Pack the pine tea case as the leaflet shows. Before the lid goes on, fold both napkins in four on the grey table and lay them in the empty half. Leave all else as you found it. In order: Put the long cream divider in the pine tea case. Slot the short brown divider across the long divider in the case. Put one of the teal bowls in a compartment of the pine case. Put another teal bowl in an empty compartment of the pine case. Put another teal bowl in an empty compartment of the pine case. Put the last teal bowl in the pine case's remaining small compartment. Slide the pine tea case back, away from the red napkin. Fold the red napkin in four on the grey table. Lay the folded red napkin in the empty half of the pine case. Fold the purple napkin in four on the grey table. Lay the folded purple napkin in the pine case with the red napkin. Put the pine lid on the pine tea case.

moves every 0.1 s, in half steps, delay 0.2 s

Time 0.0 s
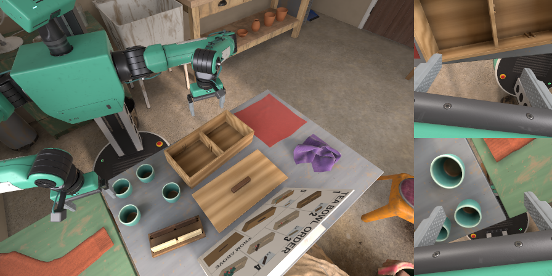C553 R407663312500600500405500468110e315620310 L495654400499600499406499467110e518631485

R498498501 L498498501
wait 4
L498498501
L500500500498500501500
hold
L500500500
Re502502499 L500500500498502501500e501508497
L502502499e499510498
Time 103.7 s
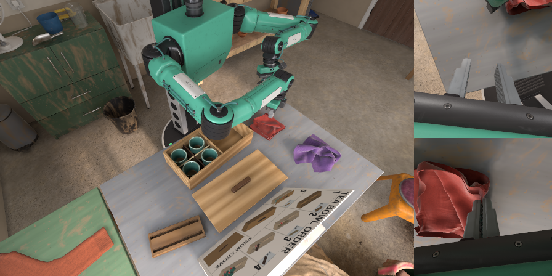C553 R574696430500600500555500584002e504632369 L571681460505597474402500481034e629643542

R491470478500490500500
R488464472500488500500
R488466472500488500500
R492478484
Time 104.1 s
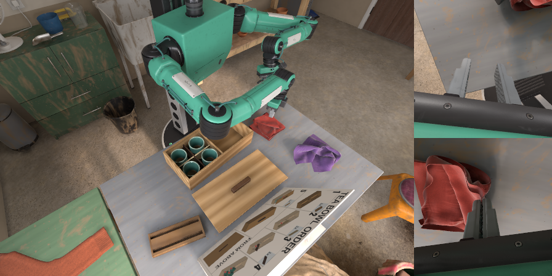C553 R573693427500600500551500586002e503631368 L571681460505597474402500481034e629643542

hold
hold
hold
R501508506509510513500
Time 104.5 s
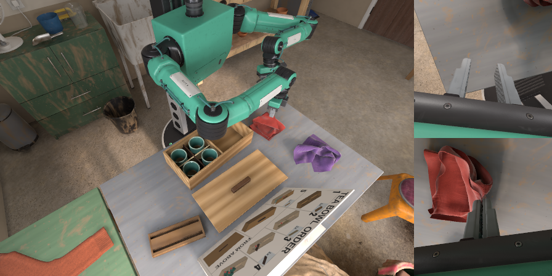C553 R572689424500600500547500588002e500628366 L571681460505597474402500481034e629643543

R504516513518522527500 L496500497500498500494
R506522517523526533500 L496508482496486500500
R505520520524526530500 L493514468490476498493
R505518520526526530500 L491516460488470495500
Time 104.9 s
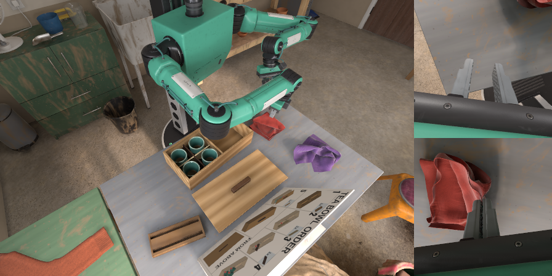C553 R573691426488599509556500583002e502631368 L571681460506596474402500479028e629643542

R506516517524526526500 L490516458488468495493
R504510512515516517500 L490516458488466495500
R500502504505506506500 L490518458488468495494e490520445
R496498502 L493516459487468493500
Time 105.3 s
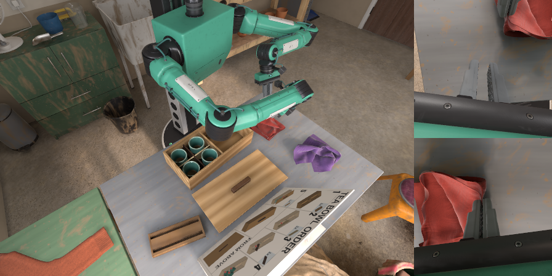C553 R575696429471591529570500571002e507639372 L570685451515594469409500458014e628647533

L491516460487468493494
L491516460489468492500
L494514465492472493500
L496508478495482494500
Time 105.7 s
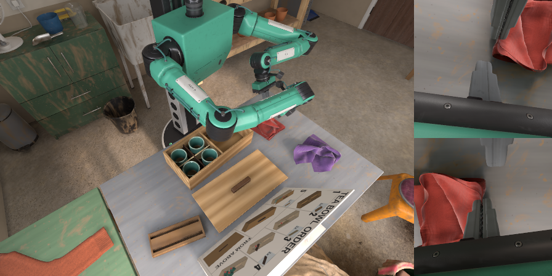C553 R575696430470591530571500571002e507640372 L569689442527590466422500438000e625652521

hold
hold
hold
L501510493504500504500
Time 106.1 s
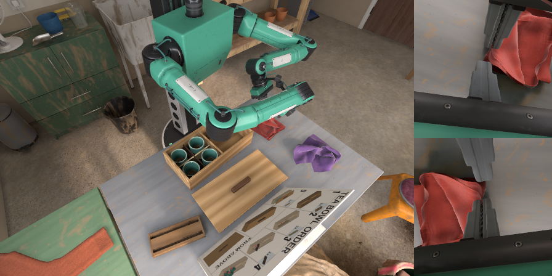C553 R575696430470591530571500571002e507640372 L569691438533588467429501430000e622655513

L504520485509500509500
L505526482510502511500
L504526485507502510500
L504528489505500506500
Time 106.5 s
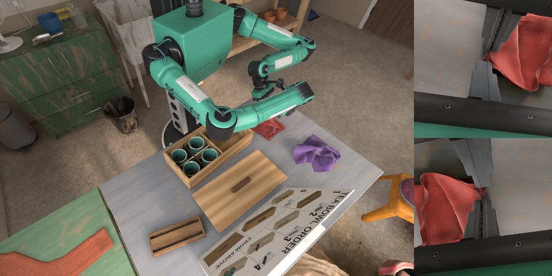C553 R575696430470591530571500571002e507640372 L569694436530591470429500430000e622656513

L503524492
L501524493
R497496499 L498522496
R498492492499496498500 L499514498
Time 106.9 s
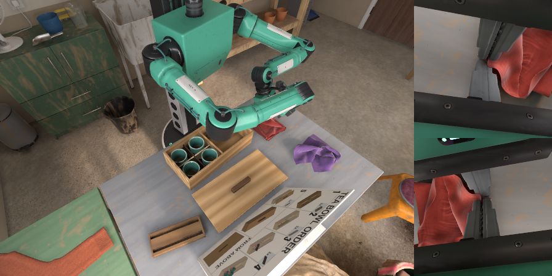C553 R575696430471591530571500571002e507640372 L570699434526593473429500430000e621659513

R497484486496490496500
R497480481495488494500
R497478481495488494500
R498478479495488494500
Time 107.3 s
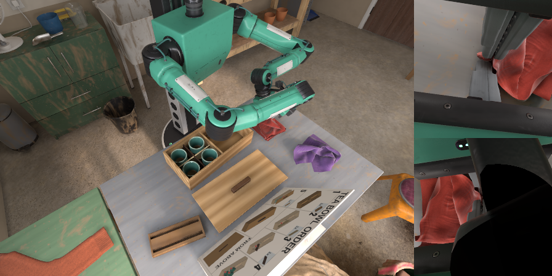C553 R574694428471592526568500574002e507639372 L570701434526593473428500430000e621660514

R496482479495488494500
R496484479495488494500
R498482483495490494500
R499488489496494497500
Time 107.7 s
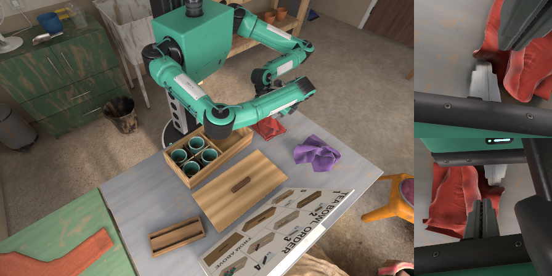C553 R574690423474594521561500579002e506635370 L570701434526593473428500430000e621660514

hold
hold
hold
R488498481496490491500
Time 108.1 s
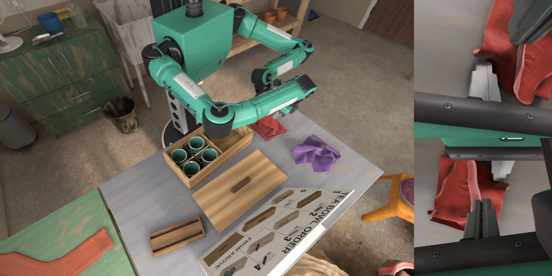C553 R574689421474595518558500582002e505633370 L570701434526593473428500430000e621660514

R480498463490480485500
R474500453488476481500
R474504453490474480500
R478510455490476480500
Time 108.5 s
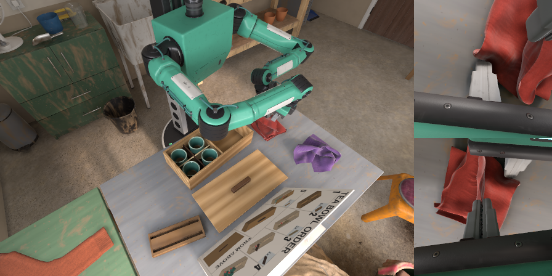C553 R572689416480597512550500587002e502632367 L570701434526593473428500430000e621660514

R480516459491478482500
R481522467494480483500
R484526472495480485500
R487530478496482488500
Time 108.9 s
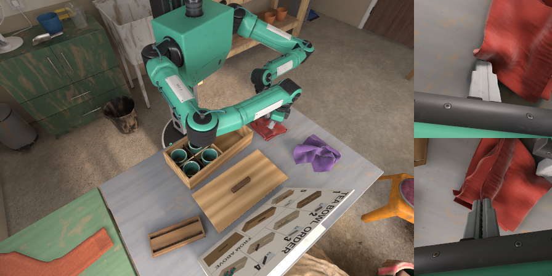C553 R568691407492600503535500594002e492631361 L570701434526593473428500430000e621660514

R489528483496486493500e480508492
R493518490498492496500
hold
hold
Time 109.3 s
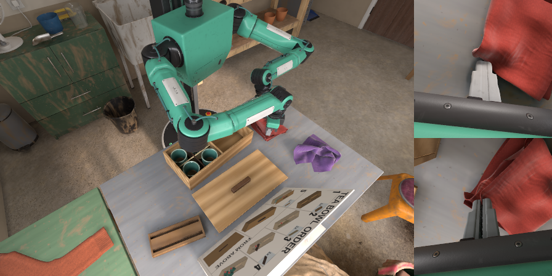C553 R565697403500600500524500597002e485633358 L570701434526593473428500430000e621660514

R500498500
R500498500500500500524 L498504501
R500502500 L495494507e503494501
R499504498 L493482517e506486504
R495502489 L497462526
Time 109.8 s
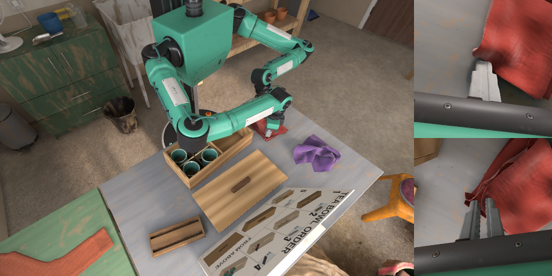C553 R565698402500600500523500597020e484633357 L570701434526593473429500430000e621660514

R492496479 L504450531500502500510
R494472483 L519446533504510503506
R497450495500496500500 L533450535507518505509
R504444509500478500500 L548456534511532508500
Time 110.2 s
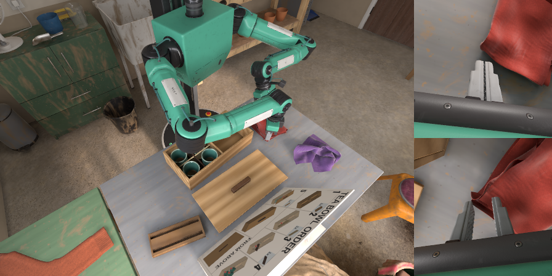C553 R565698399500600500523500597026e483634357 L571694439526593473428500431010e623656516

R511454517500458500504 L558466531514542511513
R515470522502438499500 L565470528516548510500
R516482523502424499500 L565472528518548509507
R515488526502418499500 L565472528519548506500
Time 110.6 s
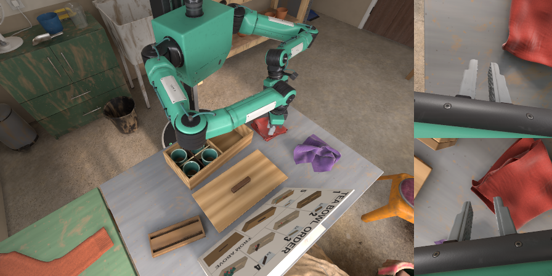C553 R566689401500600500508500600030e484629357 L579686445515596475415500447016e627648530

R516490528501420502504 L564472531521548505506
R516492528501418502500 L567472532520548504500
R517492530503418501503e532494515 L566472530519548502506e504470525
R516492528503418501500e532494515 L563474529520546499500
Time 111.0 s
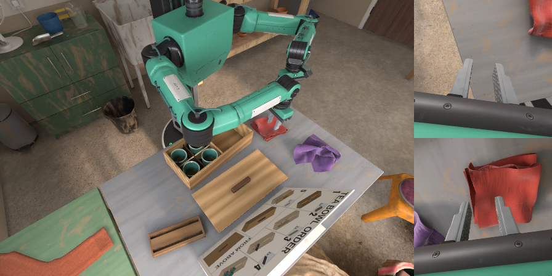C553 R570685407499600501447498585034e489628359 L595680452502599487401499483029e629642543

R518492527500420500500e533496517 L554476524517540498500
R516492528500418500500e532496520 L534486514511526499500
R516492528501420502504 L510494506
R516492528501418502500
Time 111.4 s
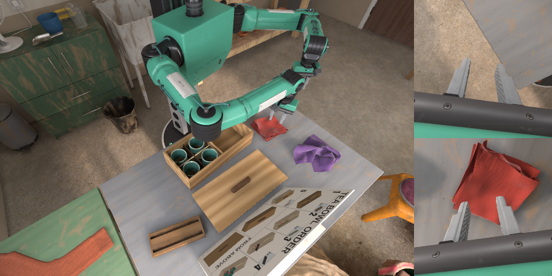C553 R574684413497600501409497541037e495627363 L608675458499600499401499514035e629636547

R518490527501418502500
R518490527500420500500 L497498499
R517490525498424501500
R508494516498452501500
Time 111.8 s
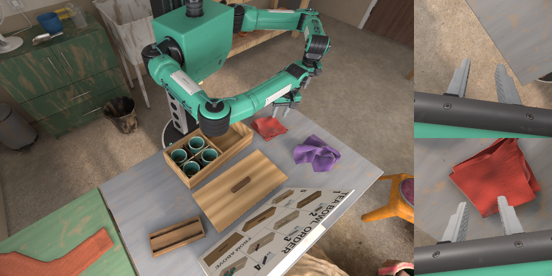C553 R578683418495600500402495483041e502626367 L609675458499600500401499516035e629636547

R501498506500482500503
hold
hold
R497498499500500500500
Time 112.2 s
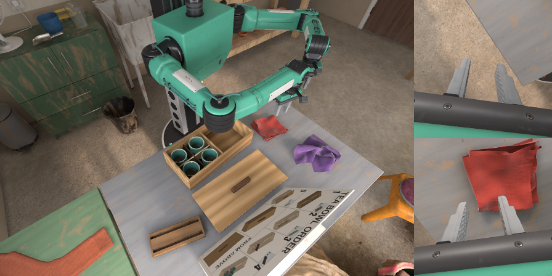C553 R580682421496600498411495455044e505625370 L609675458499600500401499516035e629636547

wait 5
L496498500
hold
hold
hold
R498524501500494500500
R500550500500490500500
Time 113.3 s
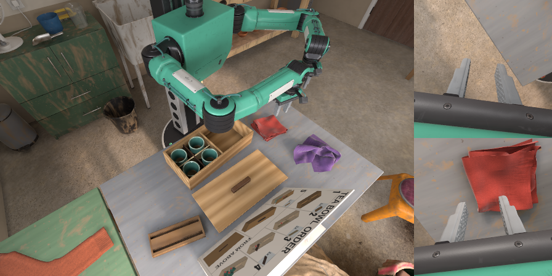C553 R580682421495600498411495455044e505625370 L608675458499600500401499515035e629636547

R502568499500486500500
R502570499500486500500
R500560500500490500500
R498546501502494499500
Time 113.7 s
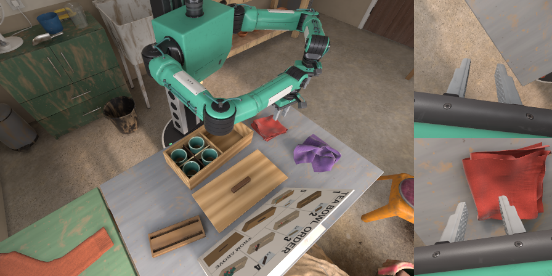C553 R580689421495600497413495451044e506630370 L608675458499600500401499515035e629636547

R498534501
R497528499499498498486
R491516496
R482510491500500500490
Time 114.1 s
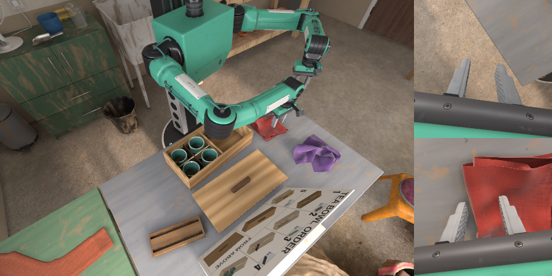C553 R581701421495600498417495445044e506636371 L608675458499600500401499516035e629636547

R480510487501500502490
R480510487501500502490
R481510489500500500490
R484510490500500500494
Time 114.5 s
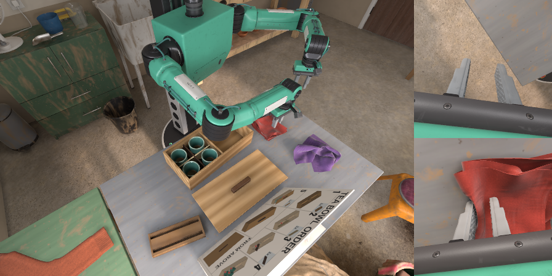C553 R579702420496600497417495445019e504636369 L608675458499600500401499515035e629636547

R486510494500502500494
hold
R493510499501500502500
R495510498
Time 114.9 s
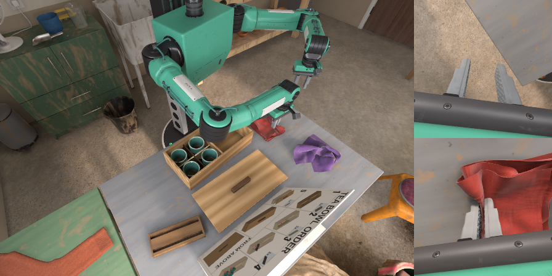C553 R577702418497600497417496445005e502636368 L608675458499600500401499515035e629636547

hold
R495506498500500500490
R492484497
R489458496
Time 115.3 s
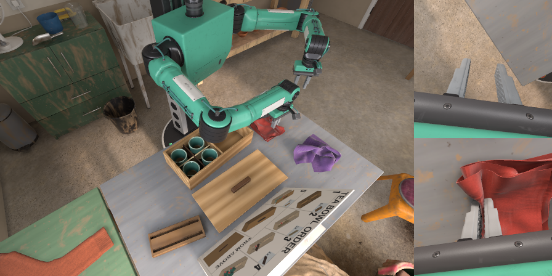C553 R577702418496600498417496445005e502636368 L608675458499600500401499516035e629636547

R481430494
R469416491
R450410485
R439408481 L497498499
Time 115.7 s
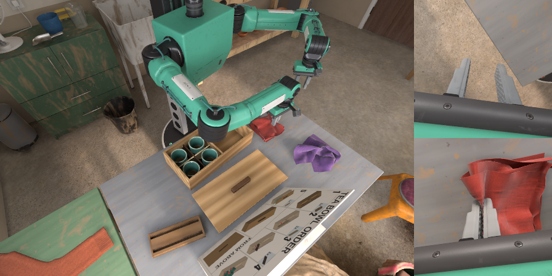C553 R575695417496600498417496445003e500632366 L609675458499600500401499516035e629636547

R436408478499500503500
R433408477
R428410476e437452476
R420418473e428456476
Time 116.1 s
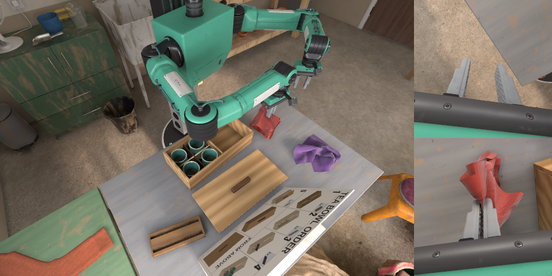C553 R564676413496600497417496445003e491622360 L608675458499600500401499516035e629636547

R414430471502498499500
R406442468502496499500
R401456467502494499500
R395470465502490499500
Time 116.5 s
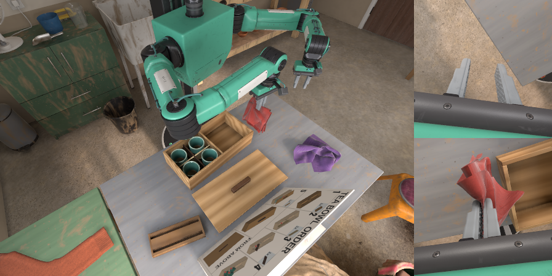C553 R551661409496600497417495445003e475613355 L608675458499600500401499515035e629636547

R393482464504490498500
R394492466503490496500e373512492
R404496469501490497500e386510501
R420496475502492499500e404510505
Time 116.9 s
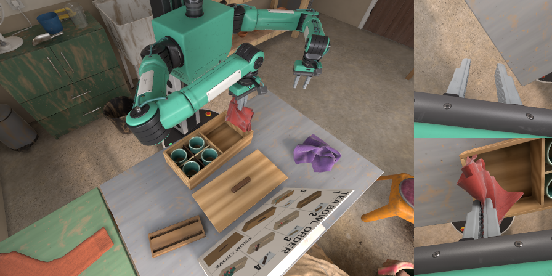C553 R527652400499600499420498439003e452613350 L608675458499600500401499515035e629636547

R455498486
R484500495
hold
hold
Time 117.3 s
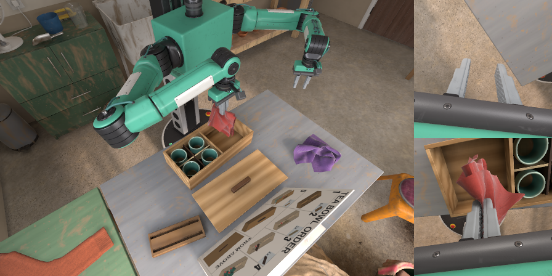C553 R512651394501600500424501435003e432615350 L608675458499600500401499515035e629636547

R499498503
hold
hold
hold
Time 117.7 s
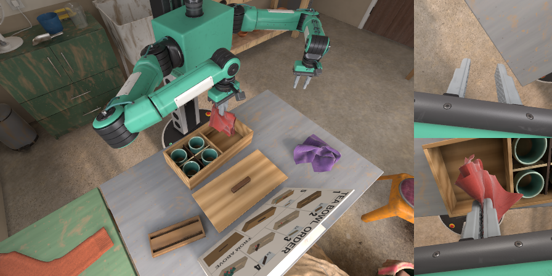C553 R512652394500600500424500435003e432615350 L608675458499600500401499516035e629636547

hold
hold
R482520487
R464544473
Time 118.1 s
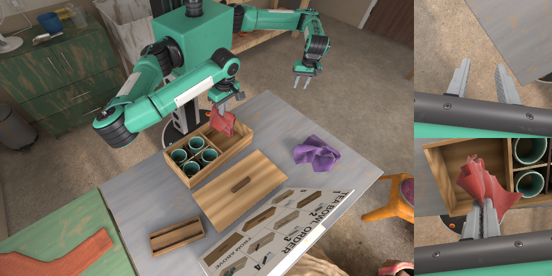C553 R512652394500600500424500435003e432615350 L608675458499600500401499516035e629636547

R460568469
R468578476
R489580492499500498500
R509576509
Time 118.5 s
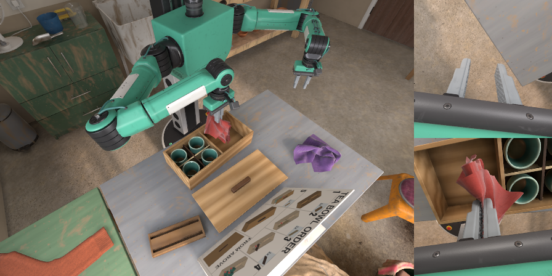C553 R506660390500600500424500435003e423620351 L608675458499600500401499515035e629636547

R529562526e542520490
R543552537500500500500e564514486
R546548539
R543552537
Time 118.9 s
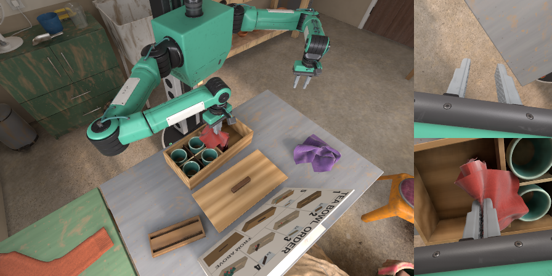C553 R506675389500600500424500435003e423627351 L608675458499600500401499515035e629636547

R537554533
R531554527
R526552521
R520546517500500500521
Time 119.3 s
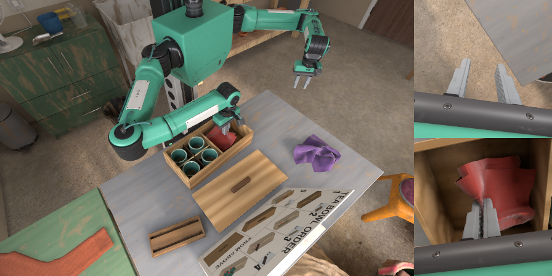C553 R516687398500600500424500435003e437632349 L608675458499600500401499516035e629636547

R511528513
R503510505
hold
R498494501499500498503
